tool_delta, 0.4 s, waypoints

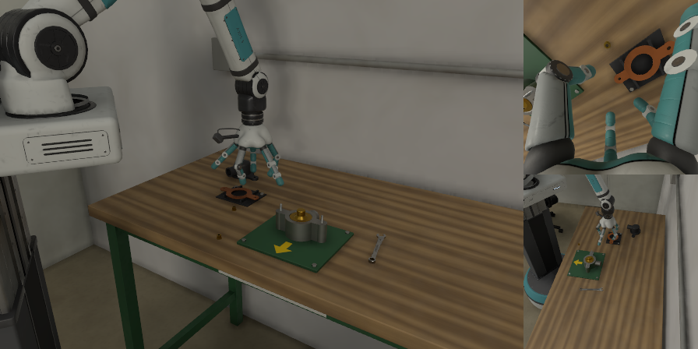R -27 448 1126, 0 100 0, 57 0 82, 82, tips 0 -49 146, 113 -37 129, 29 40 146, -29 39 146, -113 -37 129. Base. Camera 546, 0 37 93, 100 1 0

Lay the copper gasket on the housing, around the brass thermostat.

R559524522500502500500t500500500i499500501m500500500r500500500l501500501 B500500500
